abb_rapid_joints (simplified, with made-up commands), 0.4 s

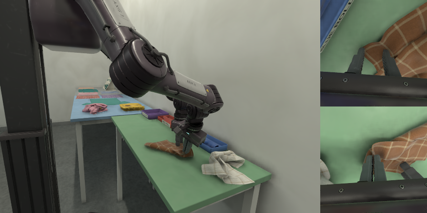R joints 19 32 -34 74 -63 -30 -112, 455 -167 42, 7 35 -94, -36 88 30, 2. L joints 41 -10 -48 27 -43 -55 28, 504 -36 14, 1 0 -100, -81 -58 -1, 34. Torso joints 871. Base. Camera 69 -702 365, 42 88 -21, 91 -42 3
T_ROB_R: MoveAbsJ [18.7,31.6,-34.2,74.0,-62.8,-30.3,-112.5], v10, fine, tool0;
T_ROB_R: g_MoveTo 2.5;
T_ROB_L: MoveAbsJ [41.4,-10.5,-48.3,27.0,-43.3,-54.6,27.6], v10, fine, tool0;
T_ROB_L: g_MoveTo 33.9;
Set_torso [871.1];
Set_base [0.0,0.0,0.0];

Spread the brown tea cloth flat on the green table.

T_ROB_R: MoveAbsJ [18.7,31.6,-34.1,74.0,-62.8,-30.2,-112.5], v10, fine, tool0;
T_ROB_R: g_MoveTo 0.0;
T_ROB_L: MoveAbsJ [40.6,-9.0,-47.7,31.2,-46.4,-56.9,30.4], v50, fine, tool0;
T_ROB_L: g_MoveTo 34.4;
